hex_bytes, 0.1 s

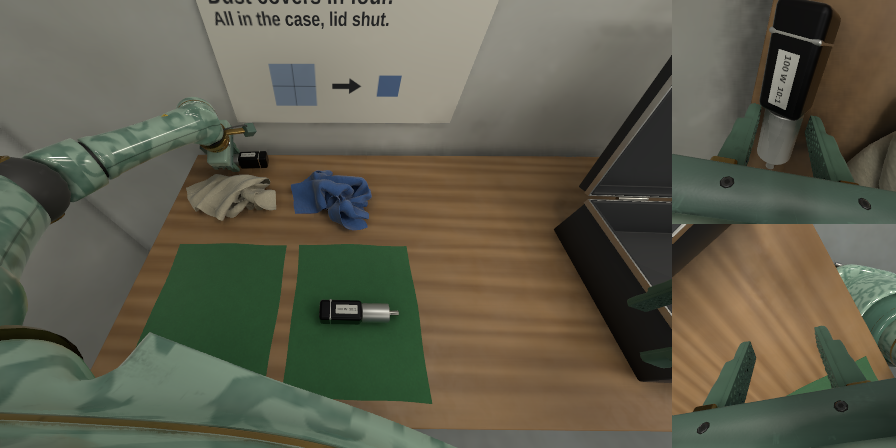R 378 320 75, 0 100 0, -39 0 -92, 58. L -292 486 578, -3 88 47, 5 47 -88, 44. Base. Head 17 54. Camera 513, 0 81 58, 100 0 0

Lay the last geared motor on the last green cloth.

80080080080080080079480080180D800800800A7B800800800800800
